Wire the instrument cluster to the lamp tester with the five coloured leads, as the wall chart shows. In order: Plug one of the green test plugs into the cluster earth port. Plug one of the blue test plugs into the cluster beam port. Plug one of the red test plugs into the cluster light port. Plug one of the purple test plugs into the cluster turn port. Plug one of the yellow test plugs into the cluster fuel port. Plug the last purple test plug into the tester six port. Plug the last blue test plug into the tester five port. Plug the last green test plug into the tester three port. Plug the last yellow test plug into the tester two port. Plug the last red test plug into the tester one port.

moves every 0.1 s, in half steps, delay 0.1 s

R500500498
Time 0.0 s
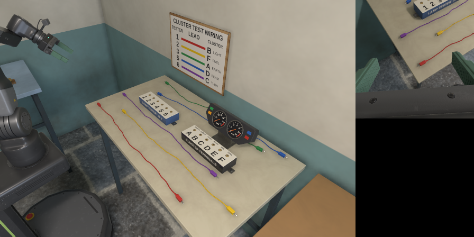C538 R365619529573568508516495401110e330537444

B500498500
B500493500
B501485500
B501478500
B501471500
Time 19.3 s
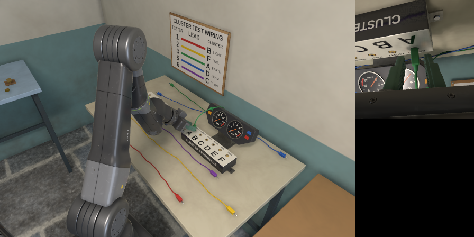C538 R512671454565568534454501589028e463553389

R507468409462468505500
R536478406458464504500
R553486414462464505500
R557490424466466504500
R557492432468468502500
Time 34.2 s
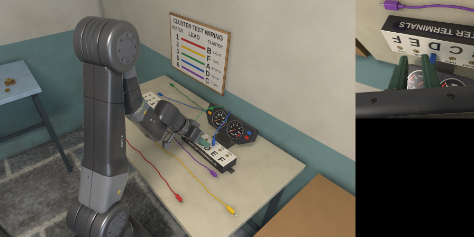C538 R524665417563577509443538573019e463544369

R453506443437460513500
R450508446438458515500
R450508446440458518500
R452508446441458522500
R452508446442456524500
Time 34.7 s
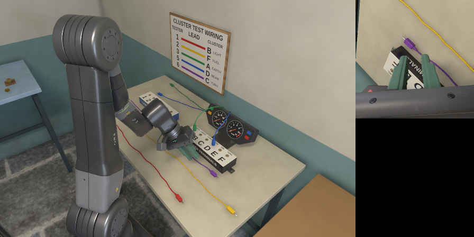C538 R511667402554583485418555516019e455542366

R450508446446456527500
R450508446446458532500
R454514447446458534500
R460522448448458534500
R470534457460466529500
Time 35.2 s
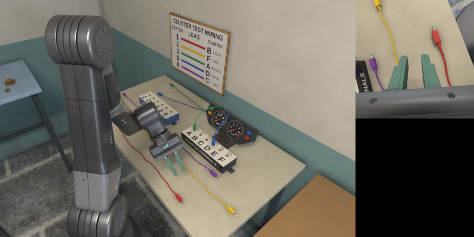C538 R497670387541583462413524457019e452543369

R485544469477482519500
R497538481489492510500
R500518492
hold
hold
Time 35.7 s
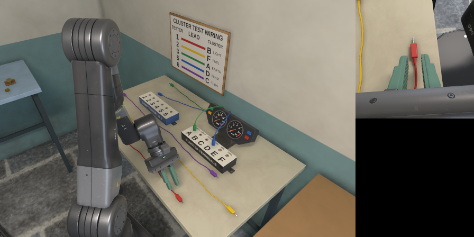C538 R493678380536579451420500440019e453547380

hold
R509516490
R515530481502500500500
R515532481
R513528483
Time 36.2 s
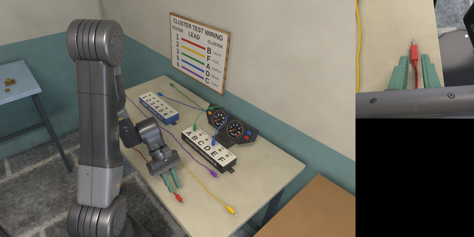C538 R495682378536580452420500440019e455549383

R512524485
R510520486
R506512491
hold
hold
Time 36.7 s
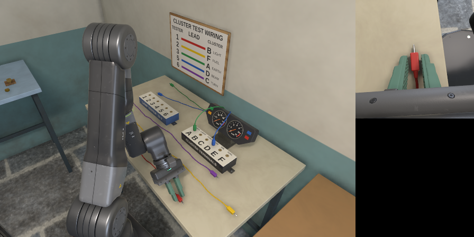C538 R498688375536580452420500440019e460553389

hold
R500500500500500498481
hold
hold
hold
hold
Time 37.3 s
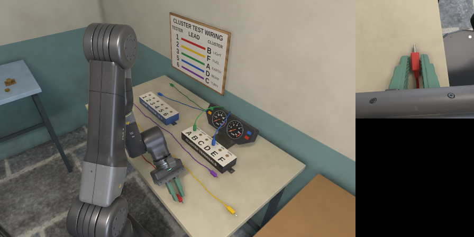C538 R498688375537580452420501440012e460553389

hold
R499482498507504498500
R500454500518512488500
R501434511528522478500
R507428531541532469500
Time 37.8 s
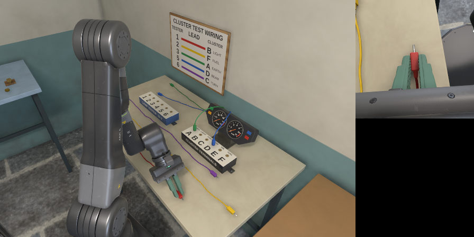C538 R498681375539582457417511446011e458548382

R513438555550538465500
R518458575554540468500
R521474588557540471500
R522480590558540474500
R520482590560540476500
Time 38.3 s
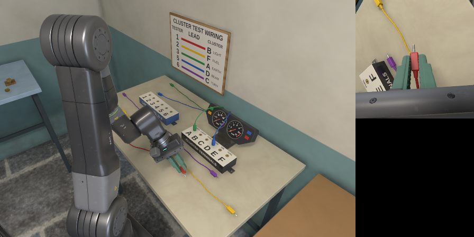C538 R502668394552583481415552495011e452541364

R520482590561538478500
R520482590562538483500
R520484590564538485500
R520484592565536488500
R520482590567534490500
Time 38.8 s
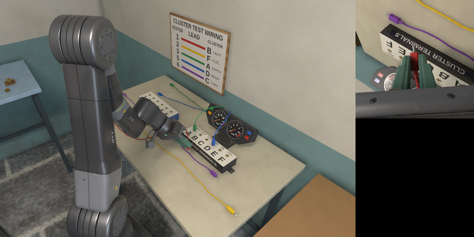C538 R508664419564576506435551556011e453543368

R523484588567532495500
R525484589569530497500
R533496583563526497500
R546514570546518499500
R548530547529510501500
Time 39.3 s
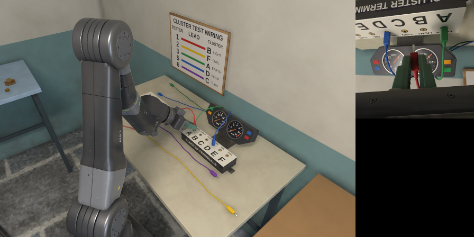C538 R515661443573562529458508590011e459547378

R533538523
R515532506
R504514499
hold
hold
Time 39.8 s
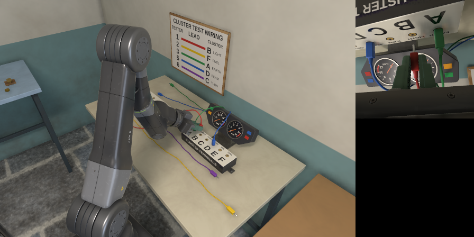C538 R521668448573560532460500592011e468553387

hold
R499510498
R499522498
R500522498
R500516498
R499518498
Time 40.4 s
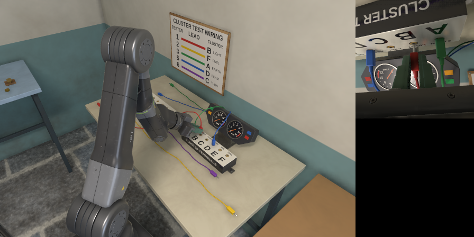C538 R521672448574560532460500592011e469555390

R499520498
R500526498
R500528498
R500526498
hold
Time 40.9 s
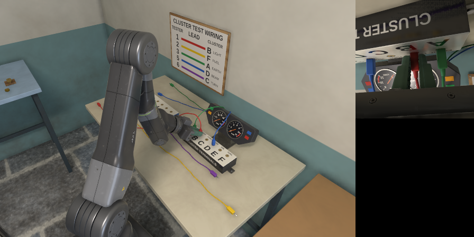C538 R521675448575558533460500592011e471558394

R500508498
R500500498
R500498498
hold
hold
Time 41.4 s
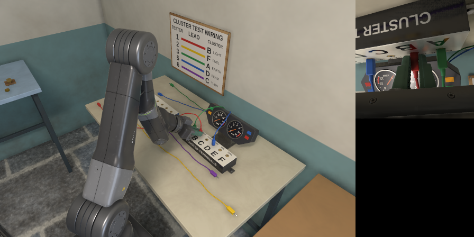C538 R521675448574560532460500592011e471558393

R499498498500500500510
R499498498500500500508
hold
hold
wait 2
R487488493498500500500
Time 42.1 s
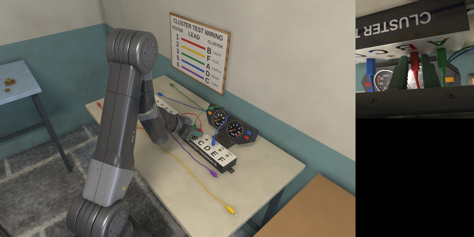C538 R521675448573560532460500592019e471558393

R467470483494498499500
R459464473482492499500
R470470465459482500500
R485480463444476500500
R496486460439474503500
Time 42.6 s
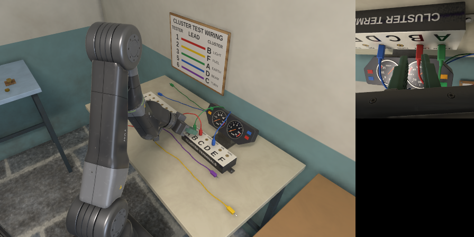C538 R514668442571566525452520585019e463551386

R503490457437472505500
R506494454437468505500
R510496453438466509500
R514500452437464513500
R518504453436462515500
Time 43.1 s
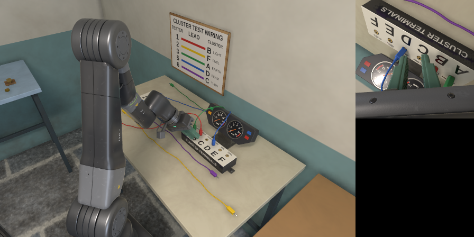C538 R515667430562578502429555544019e458548380

R520504455436462517500
R522506456437462519500
R522506456440460524500
R522508456442460526500
R522508456443460529500
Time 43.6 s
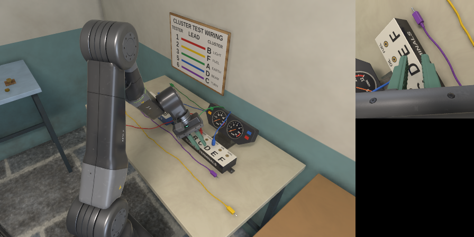C538 R521668418550583476414547482019e461549382

R519514457444460533500
R518520461448462534500
R516532469458470528500
R515540475475482518500
R509534482489490510500
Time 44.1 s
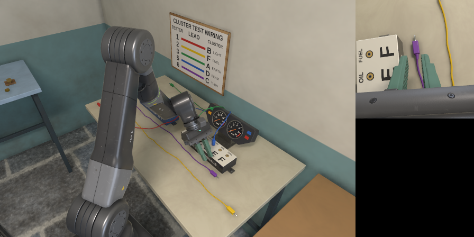C538 R526675408538579452419504441019e469555390

R502516490
hold
hold
R509514490
R515528481499500498500
R516532479
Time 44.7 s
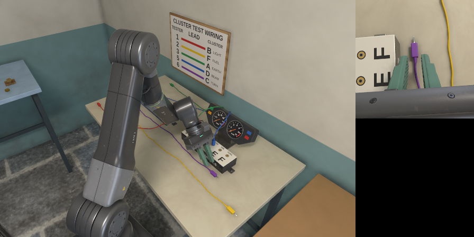C538 R528680406538579451421500439019e473559394

R513526483
R510522484
R508520485
R504512491
hold
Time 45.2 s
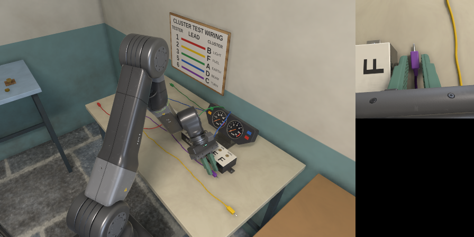C538 R531687402538578451421500439019e478563397

hold
hold
R500498498500500500481
hold
hold
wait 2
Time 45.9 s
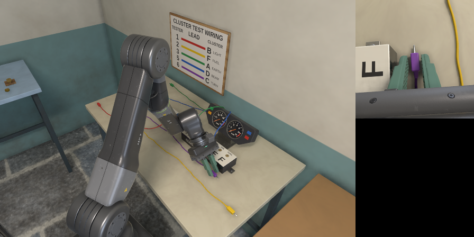C538 R532688401538578451421500439014e478563397

hold
R498488500507506496500
R498466500518514486500
R498448501531524475500
R497444505543534468500
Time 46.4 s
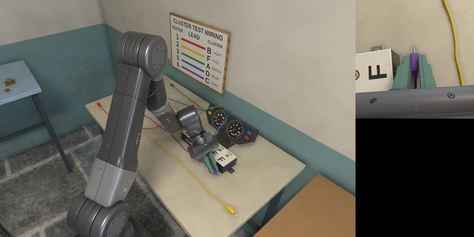C538 R532683402541580455417512446011e477560393

R494448515550538465500
R492454525554540468500
R487460534557540471500
R486468540558542474500
R483476543558542476500
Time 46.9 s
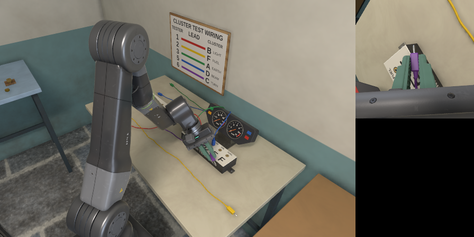C538 R529670408553582479416554495011e467549379

R482480547559540478500
R483480549563540481500
R484482547564540485500
R484482547565538488500
R482480547567538490500
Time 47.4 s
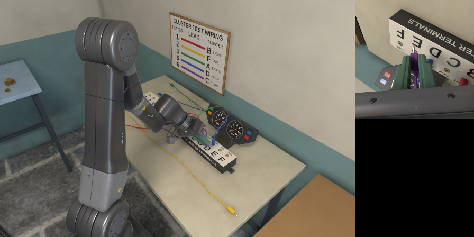C538 R525665422564576502437552557011e463546375

R483480549568536493500
R485482550567534495500
R500494549561530497500
R523510549548522500500
R533526539531512500500
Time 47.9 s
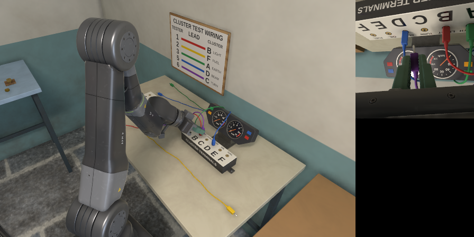C538 R523661436573565523463509592011e463547376

R526536521515506500500
R513528505
R506512500
R500502498
hold
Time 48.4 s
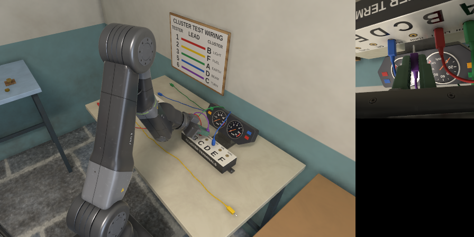C538 R528668440574562526467500594011e471552384

hold
R498508500
R496520499500498500500
R497520497
R499518498
R500518498
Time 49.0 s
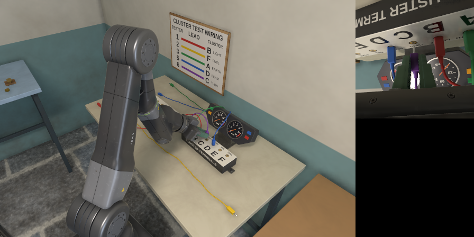C538 R527671440574562527466500594011e472554386

R500520498
R498524500500500502500
R498528500
R498528500
R500520500
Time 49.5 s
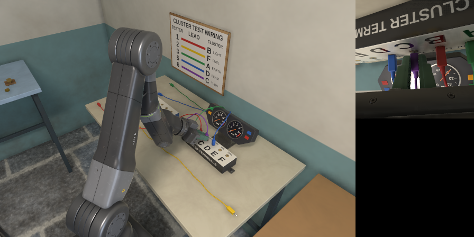C538 R527675440575560527467500594011e474557390

R500508498
R499498498
R499496498
hold
hold
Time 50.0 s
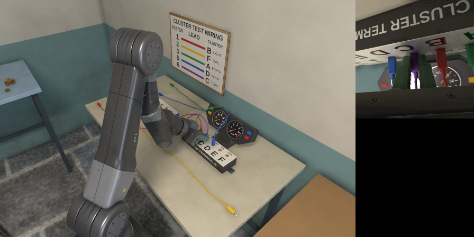C538 R527675440574562526466500594011e474556389

R498496500500500500510
R498496500500500500508
hold
hold
hold
hold
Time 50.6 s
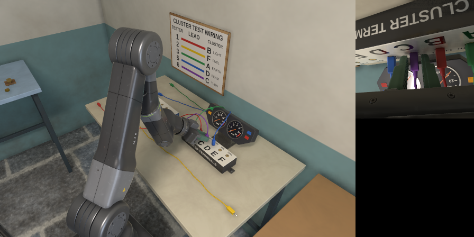C538 R527675440574562526466500594019e474556389

R487488493
R465470483496498499500
R458460469482492499500
R470464449459480500500
R488474433442472502500
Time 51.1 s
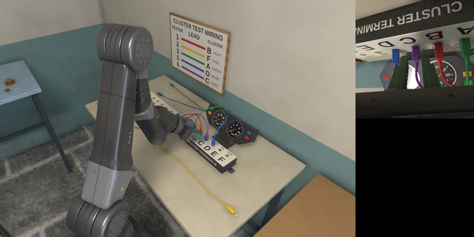C538 R521670437573564524464506593019e468551384

R503484424437468505500
R512494421434466506500
R519500418434464508500
R523504419435462510500
R525506420436462515500
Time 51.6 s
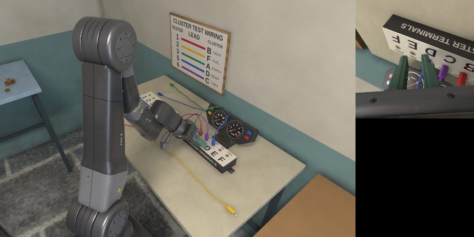C538 R522666417565576505437550560019e462545372

R525506420438462517500
R523506419439460520500
R523506419439458522500
R525506420440458524500
R525506420444458527500
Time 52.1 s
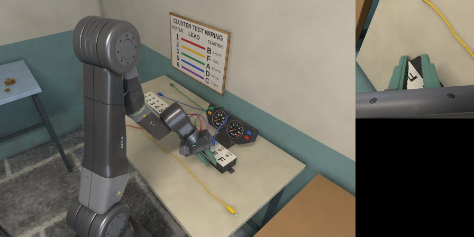C538 R528668395554582481416554498019e465544367

R525506420445458529500
R524510422446460532500
R523520425448460534500
R519532441458466528500
R514542460475480516500
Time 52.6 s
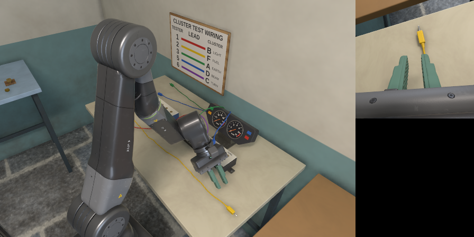C538 R535671373541581458417514446019e474546369

R508536477490492508500
R502516490
hold
hold
hold
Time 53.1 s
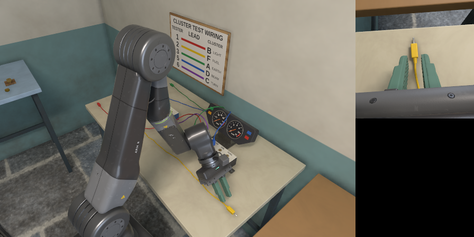C538 R537678368538579452422500437019e481550373

R506516491
R515532483
R515534481
R512528485
R510524486
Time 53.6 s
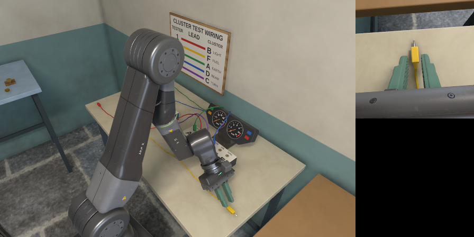C538 R540683365538579452422500437019e487553375

R509520488
R504510491
R501502496
hold
hold
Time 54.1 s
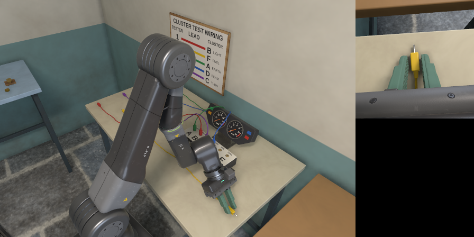C538 R542688362538579452422500437019e492556375

R498498500500500500481
hold
hold
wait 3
R498486500506506493500
R500460500515516483500
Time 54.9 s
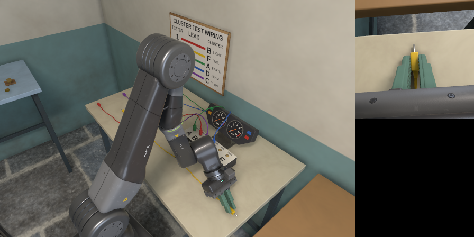C538 R542688362538579452422500437011e492556375

R499442506525528473500
R498436516536538466500
R502440532543544461500
R505450547547546460500
R504462557549544463500
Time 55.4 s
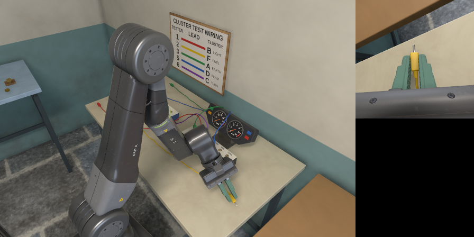C538 R542674366547580462413536467011e479547365

R505472563552544466500
R505478567554544466500
R507478568555544469500
R507478568557544471500
R506478566558544474500
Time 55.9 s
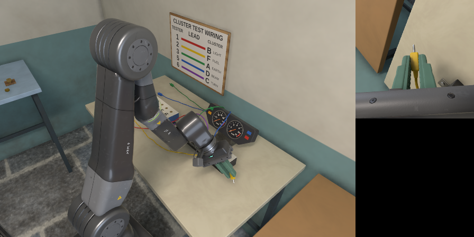C538 R544666384560576478429564528011e473545364

R505478567560542476500
R505478567562540477500
R505484567563540479500
R504490567565540481500
R502504565562536483500
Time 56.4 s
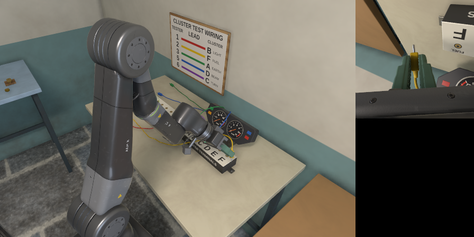C538 R546660403572569493466544583011e471545367

R500520556560532484500
R498532541548524490500
R498538522530514495500
R499532506515508498500
R498514500
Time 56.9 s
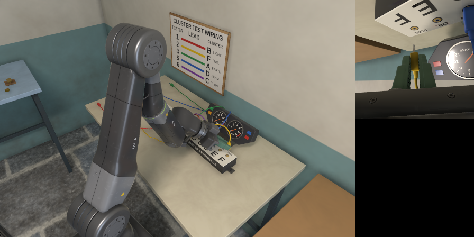C538 R546666416579561504493503600011e478551377

R499502498502500500500
hold
hold
R498498500
R498504500
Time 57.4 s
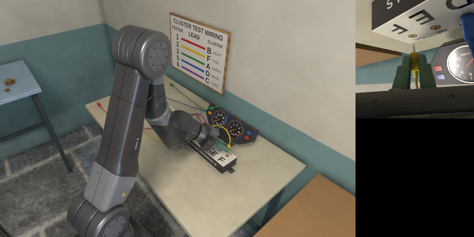C538 R546668416579561505494500600011e479552378

R499512498
R499518498500500502500
R498518500
R500516500
R500518498
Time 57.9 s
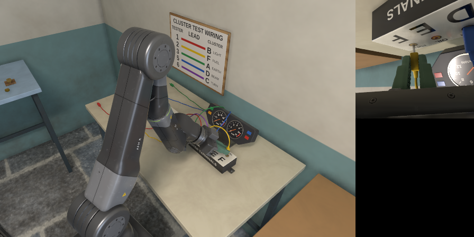C538 R546672416579561504494500600011e481554380

R498522500
R498528500
R498526500
R498518500
R498512500
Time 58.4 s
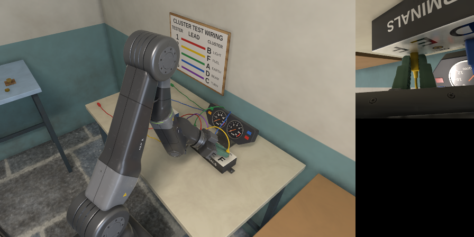C538 R546675416580559505495500600011e484557384

R498502500
R498496500
hold
R498496500
hold
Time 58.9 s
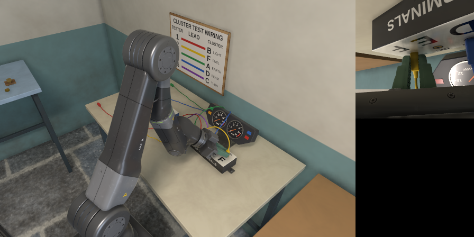C538 R546675416579561504494500600011e483556383

hold
R498496500502498500510
R498496500502498500509
R498496500500500500500
hold
R486490497
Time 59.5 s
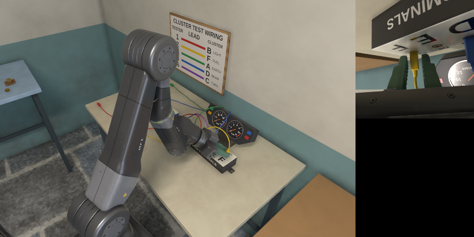C538 R546675417579562505494500600020e483555382

R466474495
R454460480501498504500
R455452451501496513500
R462448430504496517500
R465444427503494519500
